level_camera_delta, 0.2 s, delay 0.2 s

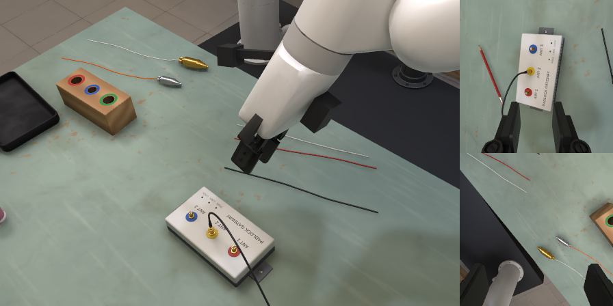R -116 363 716, 14 99 -10, -98 12 -15, 89. L -7 481 440, -46 88 -11, 56 38 74, 32. Camera 653, -6 74 67, 100 9 0

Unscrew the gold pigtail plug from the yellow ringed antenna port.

R500500500 L494507501497506503500
